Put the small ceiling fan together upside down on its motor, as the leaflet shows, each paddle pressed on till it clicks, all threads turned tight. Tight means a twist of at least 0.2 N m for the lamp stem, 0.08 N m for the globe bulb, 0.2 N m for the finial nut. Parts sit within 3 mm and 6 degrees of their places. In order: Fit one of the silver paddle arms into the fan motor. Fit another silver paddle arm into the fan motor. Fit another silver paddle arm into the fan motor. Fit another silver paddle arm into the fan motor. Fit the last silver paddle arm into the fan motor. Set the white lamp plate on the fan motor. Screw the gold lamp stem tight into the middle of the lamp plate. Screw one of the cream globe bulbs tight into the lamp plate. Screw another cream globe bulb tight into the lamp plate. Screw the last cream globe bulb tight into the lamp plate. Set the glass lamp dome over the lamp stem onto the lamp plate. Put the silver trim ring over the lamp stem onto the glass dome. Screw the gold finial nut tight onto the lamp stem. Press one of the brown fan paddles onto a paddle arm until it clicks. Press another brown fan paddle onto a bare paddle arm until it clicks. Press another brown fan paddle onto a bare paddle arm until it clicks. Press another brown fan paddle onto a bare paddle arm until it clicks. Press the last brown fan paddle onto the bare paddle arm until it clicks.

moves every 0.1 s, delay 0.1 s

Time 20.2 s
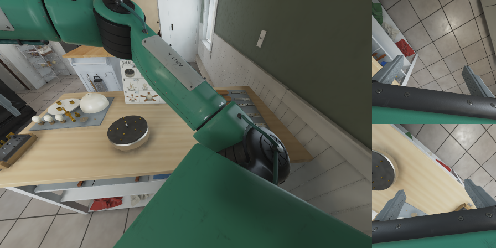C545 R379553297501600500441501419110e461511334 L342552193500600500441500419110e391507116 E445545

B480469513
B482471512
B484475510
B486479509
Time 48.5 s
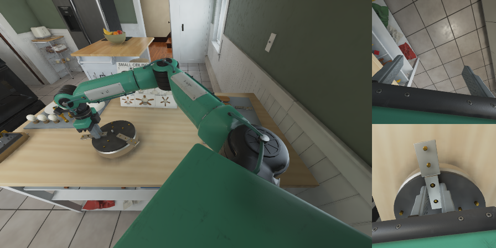C545 R391619345501600499483501599021e482550365 L342552193500600500441500419110e394507116 E445545

hold
R502500500500500500517
hold
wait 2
R501493500
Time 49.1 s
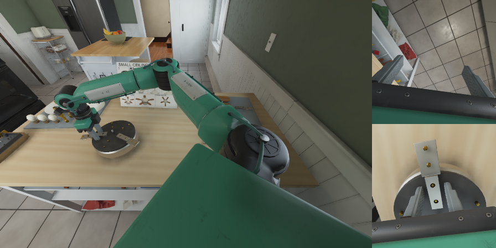C545 R392619345501600499483501599038e482550365 L342552193500600500441500419110e394507116 E445545

R501481500
R507469503e504484501
R518461506e515480506
R532465512500501500500e528483512
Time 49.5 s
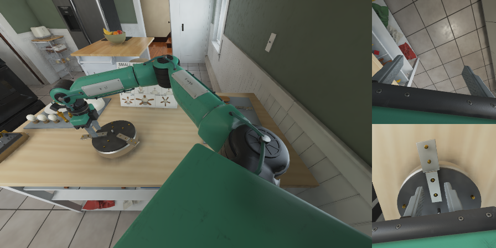C545 R393612345501600499483501599038e484546365 L342552193500600500441500419110e395507116 E445545

R547478518500502500500e543490518
R556493522500502500500e552499520
R559501524500502500500e556503518
R558505523500503499500e555505514
